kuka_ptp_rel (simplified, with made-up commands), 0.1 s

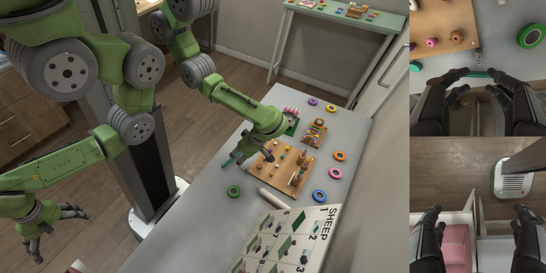R joints 98 -66 74 93 136 125 -52, 50 -406 102, 0 0 -100, 0 100 0, 126, tips 18 -74 147, 18 74 147, -18 74 147, -18 -74 147. L joints -10 -46 82 57 56 -143 145, 318 159 71, -29 6 -95, -19 -98 0, 30, tips 19 24 146, 18 -22 147, -18 -23 147, -18 23 147. Torso joints 836. Base. Camera 514 -331 786, -39 52 -76, 80 60 0

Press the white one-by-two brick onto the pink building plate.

L: PTP_REL {A1 -0.01, A2 1.20, A3 -2.20, A4 0.02, A5 -1.43, A6 1.93, A7 -1.42}
L: GRIP(24.7)
L: SET_thumb({thumb_x 0.0, thumb_y 3.9, thumb_z 1.0})
L: SET_index({index_x 0.0, index_y -5.0, index_z 2.0})
L: SET_middle({middle_x 0.0, middle_y -5.1, middle_z 2.0})
L: SET_ring({ring_x 0.0, ring_y 5.1, ring_z 2.0})
